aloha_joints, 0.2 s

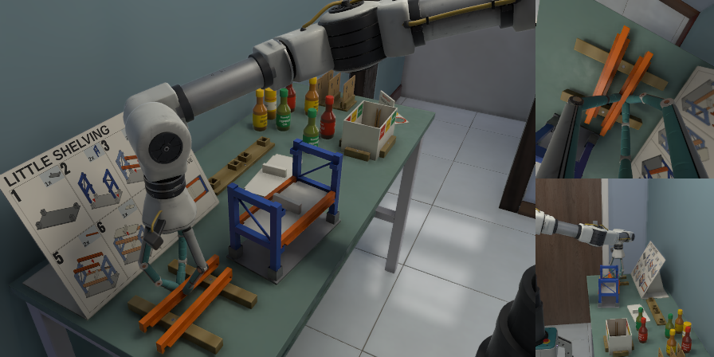R joints 76 -7 -94 48 -103 77 -118, 558 187 31, 0 0 -100, 100 -7 0, 6, tips 0 -14 199, 6 5 198, -5 5 198. Torso joints 308. Base. Camera 126 614 636, 43 -72 -55, -86 -51 0
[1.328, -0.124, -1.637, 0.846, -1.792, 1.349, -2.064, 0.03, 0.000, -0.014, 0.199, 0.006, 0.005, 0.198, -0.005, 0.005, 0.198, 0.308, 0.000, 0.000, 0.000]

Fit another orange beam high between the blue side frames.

[1.328, -0.125, -1.637, 0.845, -1.792, 1.349, -2.064, 0.00, 0.000, -0.004, 0.196, 0.000, -0.001, 0.195, 0.001, -0.003, 0.195, 0.308, 0.000, 0.000, 0.000]
